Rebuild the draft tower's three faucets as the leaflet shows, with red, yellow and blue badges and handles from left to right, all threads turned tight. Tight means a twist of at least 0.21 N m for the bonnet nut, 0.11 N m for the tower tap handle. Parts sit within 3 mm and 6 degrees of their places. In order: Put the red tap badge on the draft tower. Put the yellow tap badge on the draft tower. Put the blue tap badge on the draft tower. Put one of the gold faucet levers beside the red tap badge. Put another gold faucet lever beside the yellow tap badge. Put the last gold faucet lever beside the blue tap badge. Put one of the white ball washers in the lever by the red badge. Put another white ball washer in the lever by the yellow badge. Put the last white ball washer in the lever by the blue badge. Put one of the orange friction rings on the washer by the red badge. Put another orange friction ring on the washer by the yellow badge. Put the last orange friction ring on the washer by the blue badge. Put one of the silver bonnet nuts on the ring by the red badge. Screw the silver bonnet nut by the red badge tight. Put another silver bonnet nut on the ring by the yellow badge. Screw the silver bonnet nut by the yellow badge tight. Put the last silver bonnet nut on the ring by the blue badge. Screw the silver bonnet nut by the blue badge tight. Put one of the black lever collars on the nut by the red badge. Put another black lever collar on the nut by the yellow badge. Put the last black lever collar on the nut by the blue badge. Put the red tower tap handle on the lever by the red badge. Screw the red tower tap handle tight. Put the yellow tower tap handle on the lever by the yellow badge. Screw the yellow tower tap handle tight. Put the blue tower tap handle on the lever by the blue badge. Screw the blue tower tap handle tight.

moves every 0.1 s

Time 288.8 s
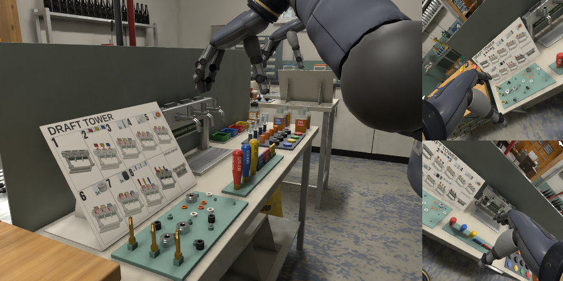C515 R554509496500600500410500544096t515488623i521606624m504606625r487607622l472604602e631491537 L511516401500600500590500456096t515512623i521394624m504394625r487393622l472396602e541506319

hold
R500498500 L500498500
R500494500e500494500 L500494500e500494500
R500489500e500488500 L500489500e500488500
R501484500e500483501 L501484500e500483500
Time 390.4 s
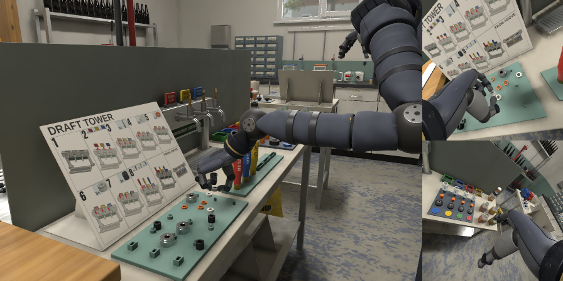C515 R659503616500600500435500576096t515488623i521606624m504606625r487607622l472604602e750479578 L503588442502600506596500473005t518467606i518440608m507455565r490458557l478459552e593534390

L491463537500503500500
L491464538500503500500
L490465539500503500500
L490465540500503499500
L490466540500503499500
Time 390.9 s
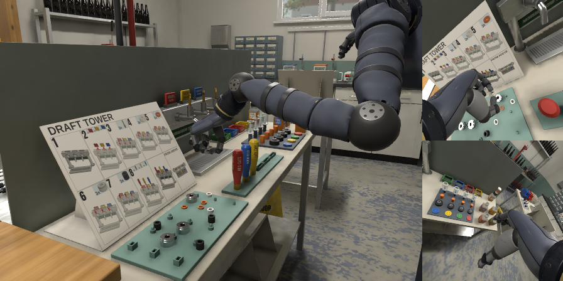C515 R659503616500600500435500576096t515488623i521606624m504606625r487607622l472604602e750479578 L497567464503600505595499468005t518467606i518440608m507455565r490458557l478459552e576534395

L490467541500503500500
L490467541500503500500e456489518
L489467541500503500500
L489468542500503500500
L489469543501503500500
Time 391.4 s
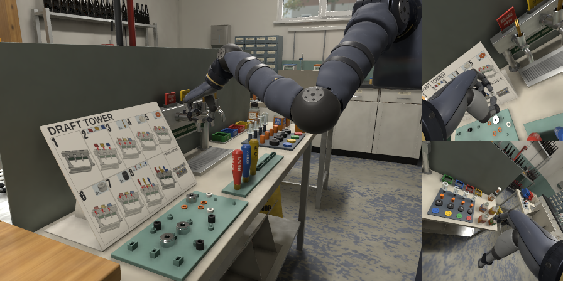C515 R659503616500600500435500576096t515488623i521606624m504606625r487607622l472604602e750479578 L492550487503600505593499463005t518467606i518440608m507455565r490458557l478459552e553528407

L489471543501503500500
L489472544500503500500
L489473545500503500500
L489474547501503500500
L489477548501503500500
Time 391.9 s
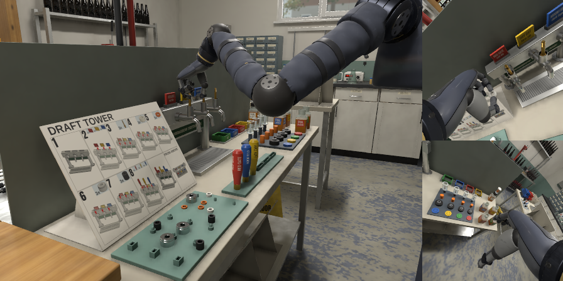C515 R659503616500600500435500576096t515488623i521606624m504606625r487607622l472604602e750479578 L486536511504600505591499458005t518467606i518440608m507455565r490458557l478459552e536524429

L489483545501502501500
L490489541501502501500
L493496531
L495500521
L497501510
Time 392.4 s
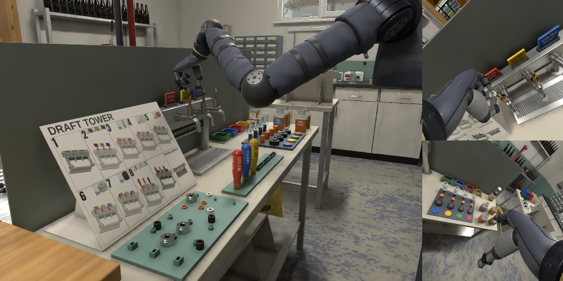C515 R659503616500600500435500576096t515488623i521606624m504606625r487607622l472604602e750479578 L482533528503600505590499456005t518467606i518440608m507455565r490458557l478459552e531522449

hold
hold
hold
L500503500500500501500
L500506500501500502500
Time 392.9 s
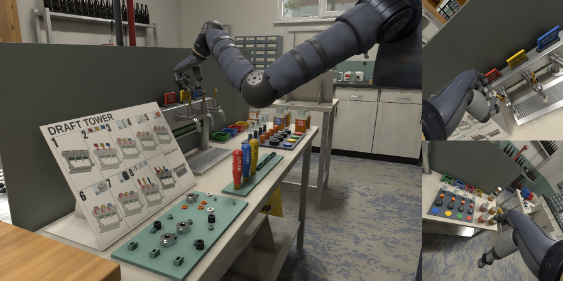C515 R659503616500600500435500576096t515488623i521606624m504606625r487607622l472604602e750479578 L481533528503600505590500456005t518467606i518440608m507455565r490458557l478459552e531522449

L500508500
L500507499
L500508500
L500509500
L500513500
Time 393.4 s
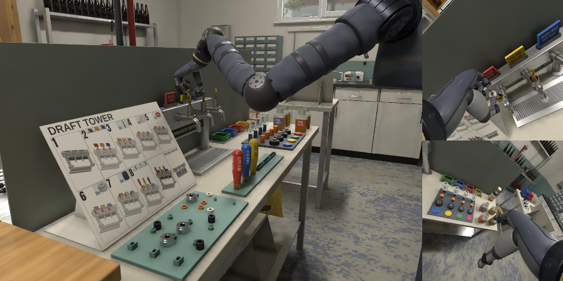C515 R659503616500600500435500576096t515488623i521606624m504606625r487607622l472604602e750479578 L481538528501600506590502456005t518467606i518440608m507455565r490458557l478459552e532524448

L500516500
L500516500
L501514500
L501511500
L500507500t500498499
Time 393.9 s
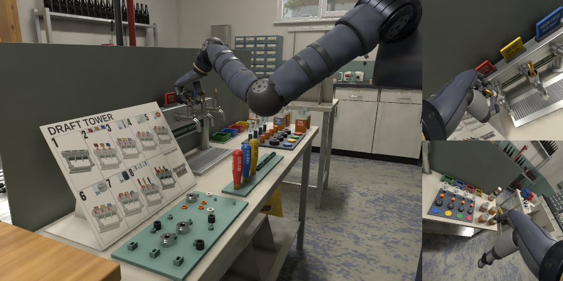C515 R659503616500600500435500576096t515488623i521606624m504606625r487607622l472604602e750479578 L482545528501600506590501456005t518467606i518440608m507455565r490458557l478459552e535527446

Lt500499500i500501500
Lt500501500i500499500
Lt500503501i500498500
Lt500504500i500497500
Lt500505501i500496499
